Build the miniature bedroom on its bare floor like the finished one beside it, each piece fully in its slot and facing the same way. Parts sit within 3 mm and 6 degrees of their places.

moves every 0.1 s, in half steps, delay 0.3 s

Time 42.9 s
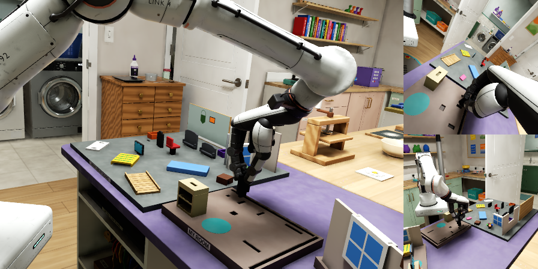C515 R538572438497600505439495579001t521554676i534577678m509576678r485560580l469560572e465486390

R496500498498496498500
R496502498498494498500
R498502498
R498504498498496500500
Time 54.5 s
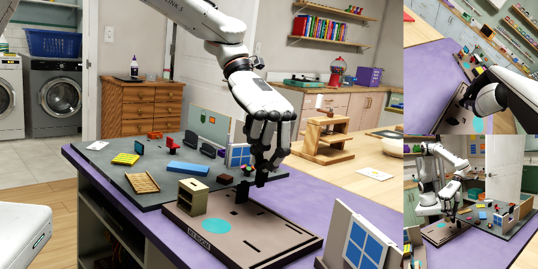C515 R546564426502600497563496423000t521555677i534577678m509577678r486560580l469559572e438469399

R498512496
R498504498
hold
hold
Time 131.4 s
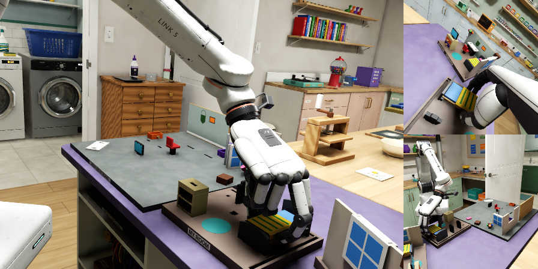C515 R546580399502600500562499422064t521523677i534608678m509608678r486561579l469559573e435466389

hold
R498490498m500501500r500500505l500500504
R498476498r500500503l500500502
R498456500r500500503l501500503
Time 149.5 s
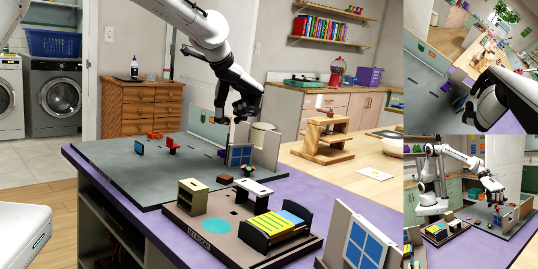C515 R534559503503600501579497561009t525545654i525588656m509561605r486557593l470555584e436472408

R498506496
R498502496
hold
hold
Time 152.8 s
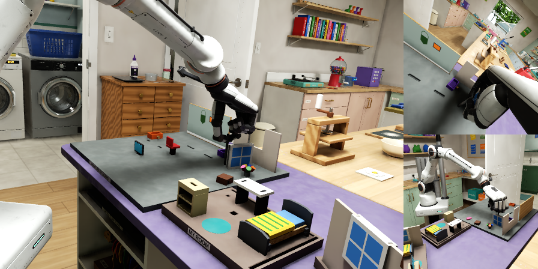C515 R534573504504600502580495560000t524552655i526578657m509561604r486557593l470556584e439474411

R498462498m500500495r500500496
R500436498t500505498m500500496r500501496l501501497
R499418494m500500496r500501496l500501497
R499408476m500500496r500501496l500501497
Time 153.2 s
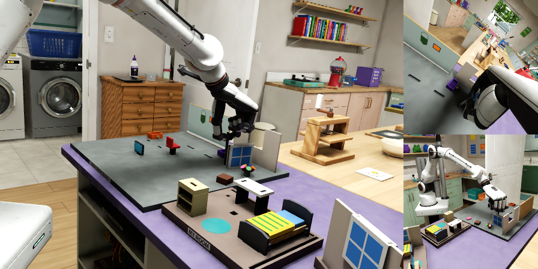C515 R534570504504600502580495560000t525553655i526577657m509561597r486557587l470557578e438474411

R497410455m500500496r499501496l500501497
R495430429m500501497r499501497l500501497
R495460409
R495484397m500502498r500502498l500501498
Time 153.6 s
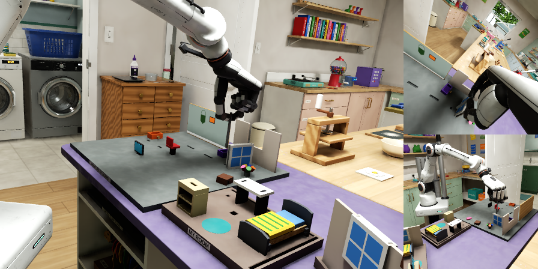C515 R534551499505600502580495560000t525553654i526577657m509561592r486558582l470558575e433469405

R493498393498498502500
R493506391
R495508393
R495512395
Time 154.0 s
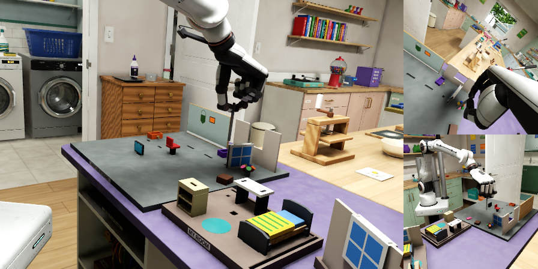C515 R533547479505600502579495561000t525553654i526577657m509563590r486560580l469560572e425464393

R494516399
R495530413
R496546427
R497558451
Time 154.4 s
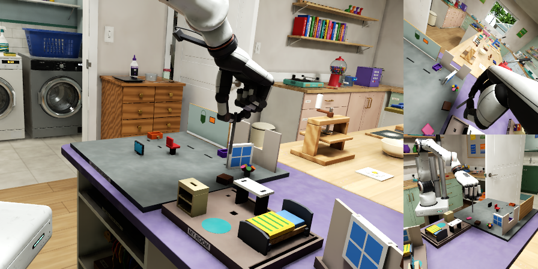C515 R532549457505600503579495561000t525553654i526577657m509564589r486560580l469560572e417461384

R497562468
R498550484
R499534492500500500500
R498520496
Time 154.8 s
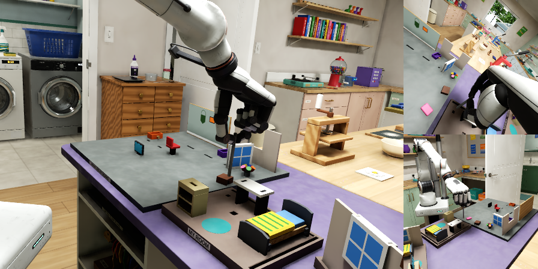C515 R531561445504600502579496561000t524553654i526577657m509564589r486560580l469560572e417461383

R498510498
hold
R498500498
hold
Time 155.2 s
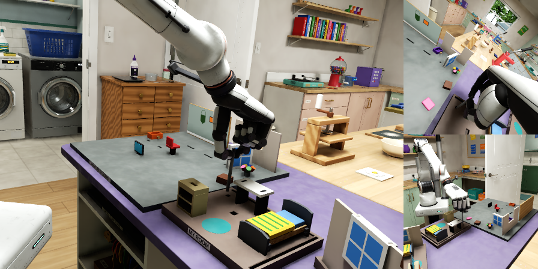C515 R531567444504600502579496561000t524553654i526577657m509564589r486560580l469560572e419461383

hold
R498502500500500498500
R500504500
R500506500502500498500
R502506498502500496500
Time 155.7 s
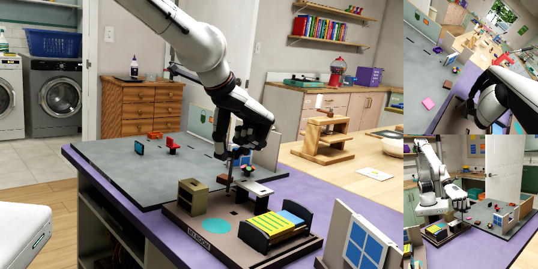C515 R531567444504600502579495561000t524553654i526577657m509564589r486560580l469560572e419461383

R500504498
R498502498
hold
R498502498
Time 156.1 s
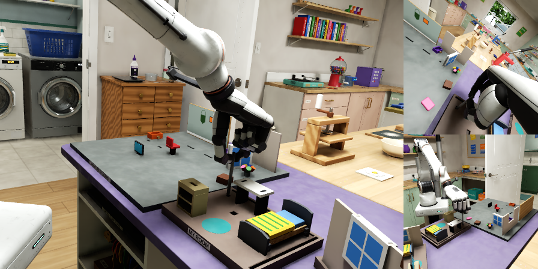C515 R532569445506600503579493561000t524553654i526577657m509564589r486560580l469560572e419461383

R498504500
R498506500
R498504498
hold
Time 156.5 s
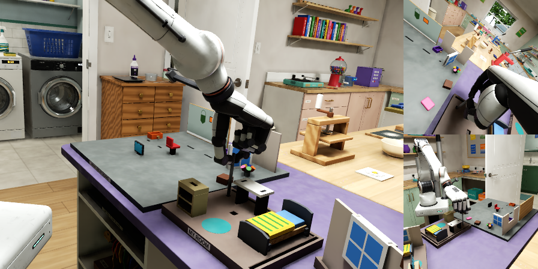C515 R532570445506600503579493561000t524553654i526577657m509564589r486560580l469560572e420461384

hold
hold
R500502498
R500504498
R498506500
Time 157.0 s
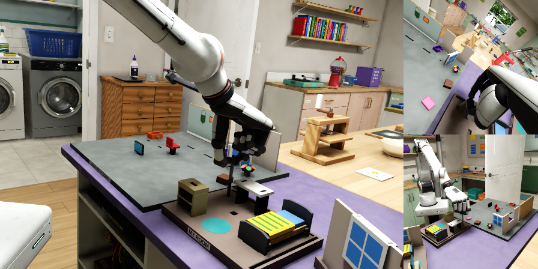C515 R532570445506600503579493561000t524553654i526577657m509564589r486560580l469560572e420461384

R498506500
R498504498t501504499i501495497r499501499
hold
hold
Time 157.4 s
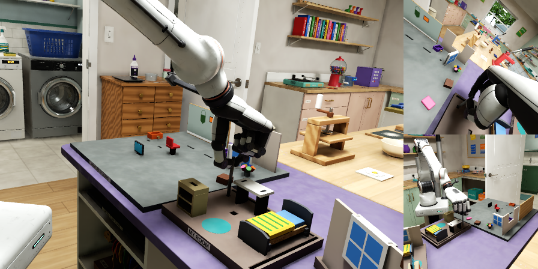C515 R532572445506600503579493561000t525553654i526577657m509564589r486560580l469560572e421461384

hold
Rt500502500i500498499
Rt499500500i500500501
Rt500499500i500501500
Rt500498500i500502500
Rt501498500i500502499
Rt501497500i500503500
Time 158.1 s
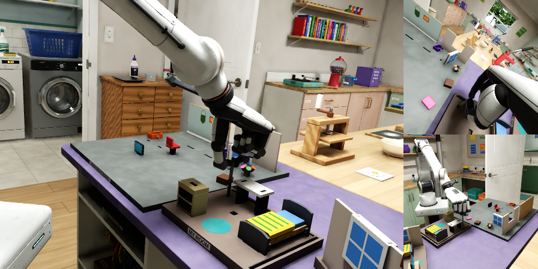C515 R532572445506600503579493561000t524552655i526578657m509564589r485561579l469560572e421461384

Rt500494500i499508500m500499506r500498505l501498505
Rt500496500m500498510l500499505
Rt499498500m500498511r500498510l501497508
Rm499500509r500499507l500499505
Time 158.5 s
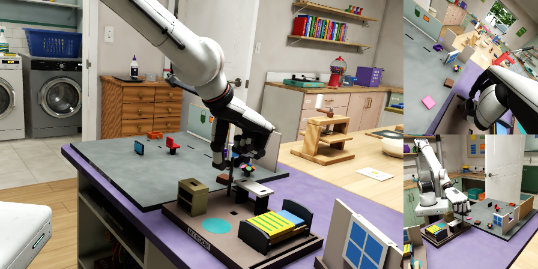C515 R532572445506600503579493561003t525548655i526582657m509563590r485560580l469559573e421461384

Rm499500506r500500505l500500504
Rr500500503l501500502
R498490498m500500502r500500503l501500502
R498474500
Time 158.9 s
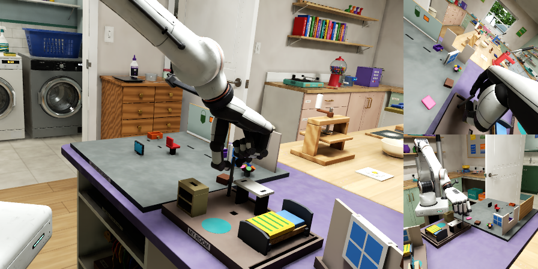C515 R532572445506600503579493561007t524546655i525588657m509561603r486558590l469557581e421461384

R500462500r500499502l500499502
R498458498
R498468498l501499501
R498482498l501499501
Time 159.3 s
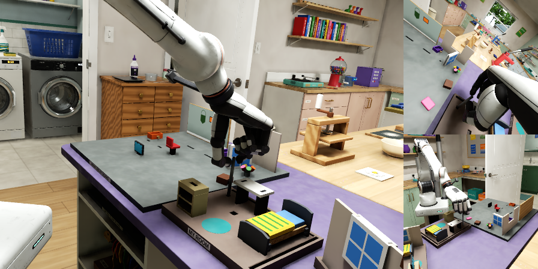C515 R532568445506600503579493561007t524546655i525588657m509561605r486558593l469557583e419461383

hold
hold
hold
hold
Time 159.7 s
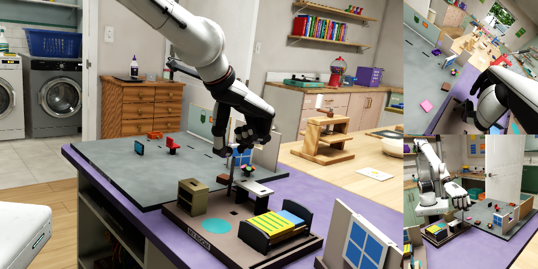C515 R532564445506600503579493561007t524546655i525588657m509561605r486557594l470555585e417461383

R498500500
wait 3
Rt500499501i499502502
Rt500490510i497514513
Rt499468521i495537521
Rt499450520i496550516
Rt501455510i500542505
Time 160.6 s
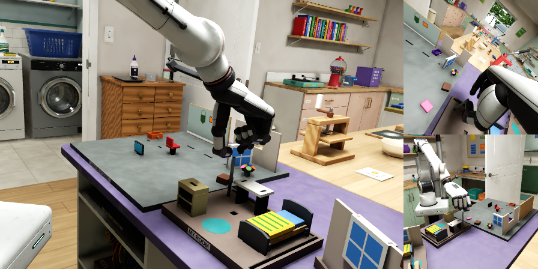C515 R532564445506600503579493561018t524540661i523597667m509561605r486557594l470555585e417461383

Rt499472500
Rt498488497i501508498
Rt497494498
hold
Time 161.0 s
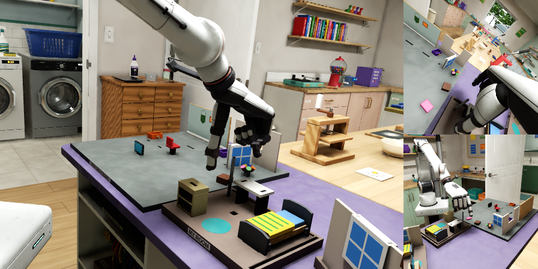C515 R532564445506600503579493561092t524491677i521646677m509561605r486557594l470555585e417461383

hold
R496480504502498500500t500508501i500491502
R490466517t500514502i500486502
R475472546502500502500t500516501i500484501
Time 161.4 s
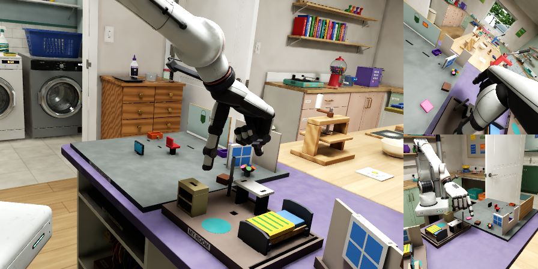C515 R532564445506600503579493561099t521485675i521648676m509561605r486557594l470555585e417461383

R460492574504500504500t500513500i500488500
R452504592505500507500t500511500i500489500
R452508592505500507500t500512500i500488500
R452510592506498505500t500513500i500488500
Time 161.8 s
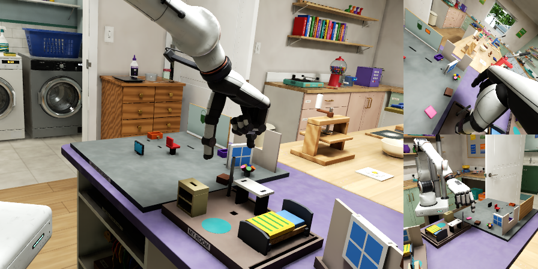C515 R527559455504600505578494562072t521502677i521630678m509561605r486557594l470555585e415460383

R452508592506498505500t500511500i500489500
R452510592506500505500t500510500i500489500
R450510591508500505500t500508500i500495500
R450510591508498505500t500502500i500496500
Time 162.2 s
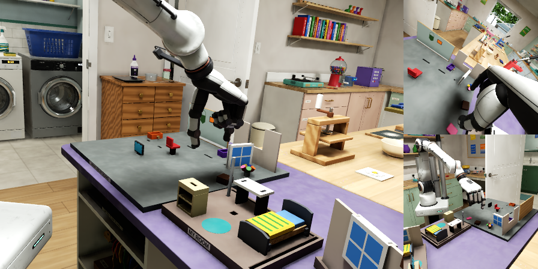C515 R517562475500600507578495562050t521517677i521615678m509561605r486557594l470555585e417461388

R452508592508498505500t500502500i500498500
R452510592508500505500i500497500
R452510592508500505500t500506499i500493499m500500497r500501497l501501497
R452508592505500507500t500501500i500498500m500501500r501500500l501500500
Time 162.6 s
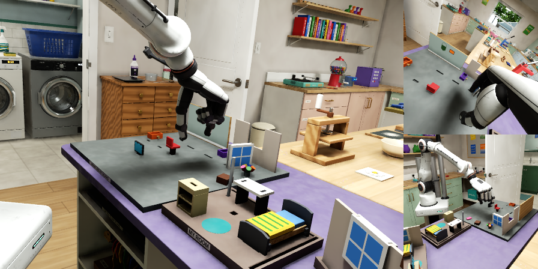C515 R506564496497599511578496562041t521523677i521609678m509561605r486557594l470555585e420463395

R450510591505500507500i500501500r500500501
R452510590508500505500t500499500m500500502
R452510590508500505500l500500501
R452510592508498505500
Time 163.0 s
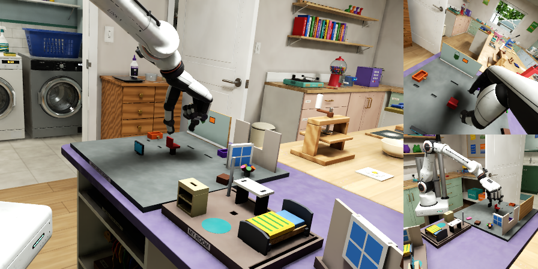C515 R494567519492599514579497562038t521525677i521606678m509562605r486557594l470555584e423466405

R452510590508498505500
R452508590508500505500
R455510588506500505500
R457516582506500505500
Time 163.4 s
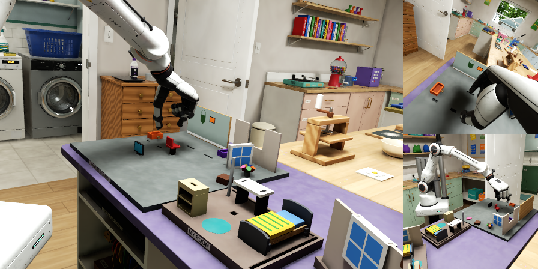C515 R485569538489598518578498562037t521526676i521607678m509562605r486557594l470555585e424471416

R462522572506500505500
R477526544
R490526517504500500500
R500518502
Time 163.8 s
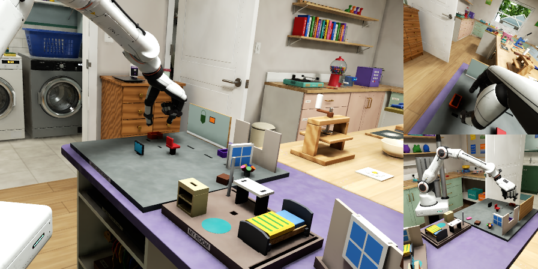C515 R476573556485597520578499562037t521526676i521607678m509562605r486557594l470555585e424479428

R502508498
R502502496
R500500496
hold
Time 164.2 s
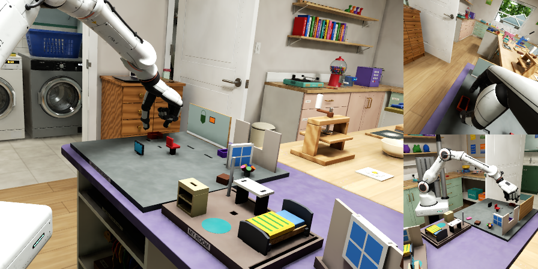C515 R474578559485596521578498562037t521526676i521607678m509562605r486557594l470555585e425481431

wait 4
R500496498
hold
hold
R500498498
R500502498
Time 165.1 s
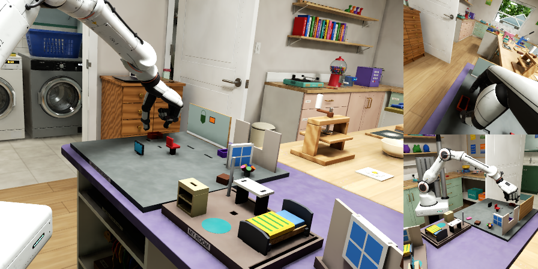C515 R475578559485596522578498562037t521526676i521607678m509562605r486557594l470555585e425481430

R500516498
R500530498
R498536498502500500500
R498534498
R500520498
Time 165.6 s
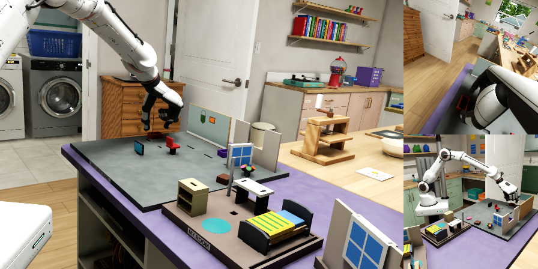C515 R475580559485596522578498562037t521526676i521607678m509562605r486557594l470555585e425482431

R500504498
hold
Rt500503500i500497500
Rt500505500i500495500
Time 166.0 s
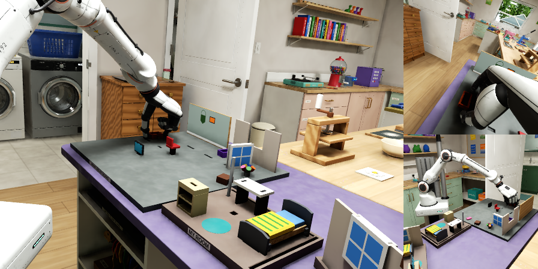C515 R475586559485596522578498562038t522525676i521607678m509562605r486557594l470555585e426483433

hold
Rt500504500i500495500
Rt500503500i500495500
Rt500503500i500495500
Rt500503500i500495500
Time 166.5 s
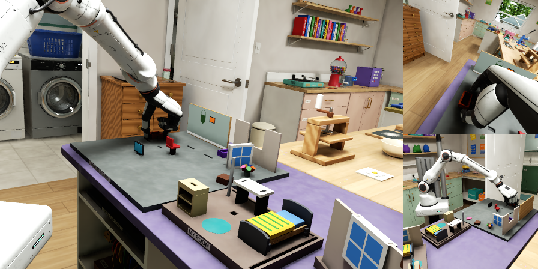C515 R475586559485596522578498562031t522530676i522603678m509561605r486557594l470555585e426483433

Rt500503500i500495500
Rt500501500i500497499
Rt500507499i500493498m500500497r500500497l500501497
Rt501513498i501488497m500500495r500500496l501500496
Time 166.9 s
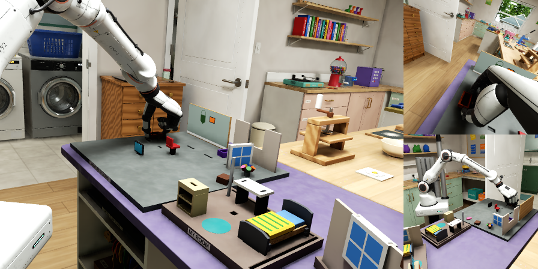C515 R475586559485596522578498562026t521533676i522598678m509561605r486557594l470555585e426483433

Rt501515497i501487497r500500496l501501496
R500496498t501515497i502486497m500500495r500500496l501501496
R500484498t501515497i502485497m500500496r500500496l501501496
R500468498m500500496r500501496
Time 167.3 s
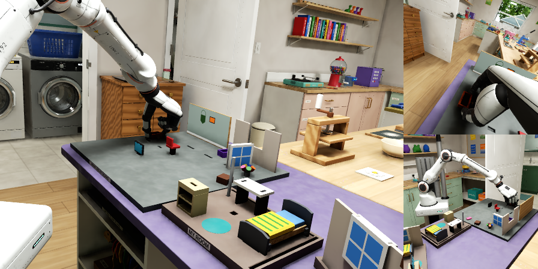C515 R475586559485596522578498562024t521534677i522597678m509562601r486557590l470556581e426483433

R498462498m500500496r500501496l500501497
R498468498m500500496r500501496l500501497
R498480500m500500496r500501496l500501497
R500488500m500501496r500501496l500501497
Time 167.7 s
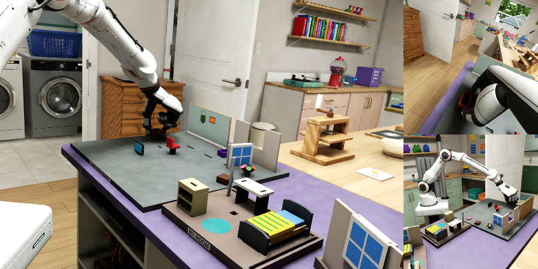C515 R475581559485596523578498562024t521534676i522596678m509562596r486558586l470557577e425481431

R500494498
Rm500502498r499502498l500501498
hold
hold
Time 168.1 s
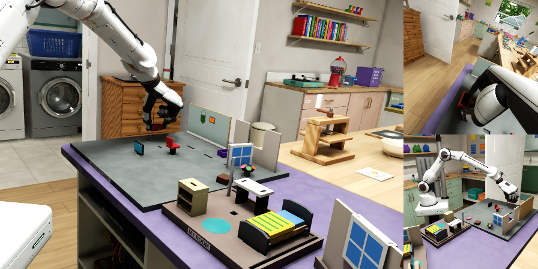C515 R475578559485596522578498562024t521534676i522596678m509563591r486559581l469559573e425481430

R499478494
R501456486500504500500
R506442460500512500500
R509448429500522500500
R512466407500528500500
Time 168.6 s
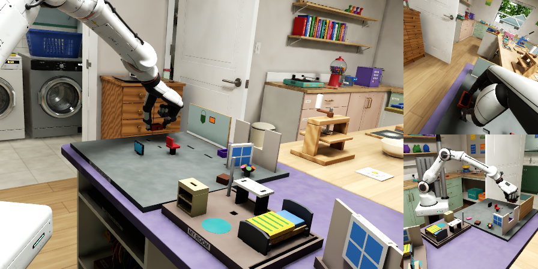C515 R475575558485596523579498562025t521534676i522596678m509564590r486560580l469559572e424479428

R513488395498532502500
R514498389498534502500
R514498389498534500500
R513500391496534500500
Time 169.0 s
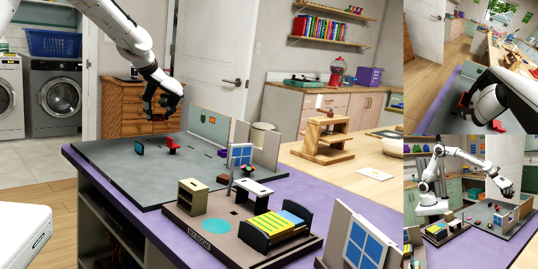C515 R477566542489596526588497547025t521534676i522596678m509564590r486560580l469559572e419469415

R516500389496534502500
R515500391496534502500
R516500389496534500500
R514500389496534500500
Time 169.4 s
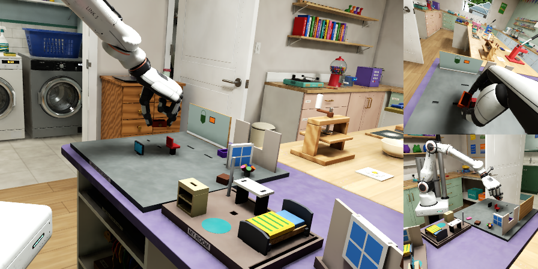C515 R481566519495596528597498523025t521534676i522596678m509564590r486560580l469559572e414463401

R513498393498534500500
R515498391498534502500
R516500389496534502500
R515500391496534500500
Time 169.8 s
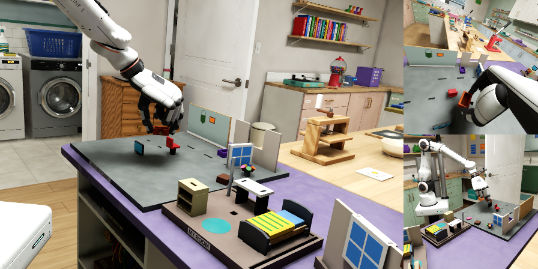C515 R484566496502596529600498498025t521534676i522596678m509564590r486560580l469559572e408460388

R515500393496534500500
R515498391498536502500
R515498391498536502500
R515498391498534500500
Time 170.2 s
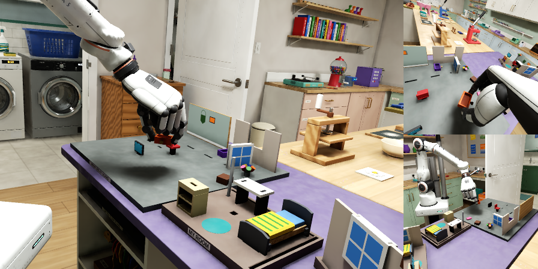C515 R488565472509596527596499473025t521534676i522596678m509564590r486560580l469559572e403459377

R515500391496534500500
R516500389496536500500
R517498391498536500500
R517500393498536500500
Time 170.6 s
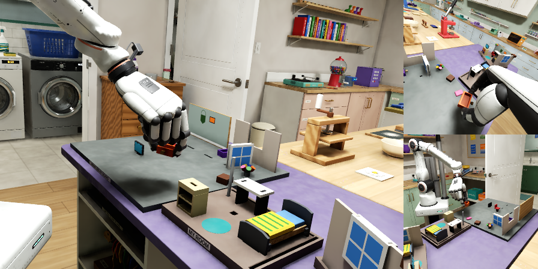C515 R492565449515596525586499450025t521534676i522596678m509564590r486560580l469559572e397460368

R515506397498534502500
R511526415496528500500
R509544437496520500500
R506546464496512500500
